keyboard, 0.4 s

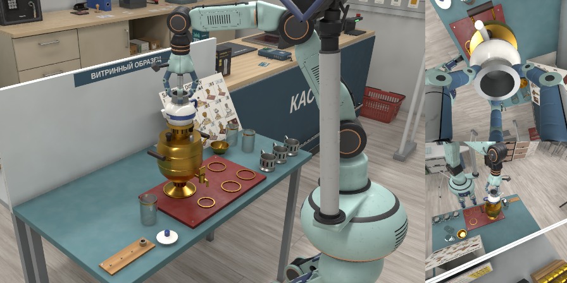R -90 505 1360, 0 100 6, -4 -6 100, 51, tips 0 -33 146, 30 17 146, -29 17 146. Base. Camera 879, 2 44 90, 100 -3 0

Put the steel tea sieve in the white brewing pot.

> f7 x14 thumb 0 -4 1 index 6 3 2 middle -5 3 2
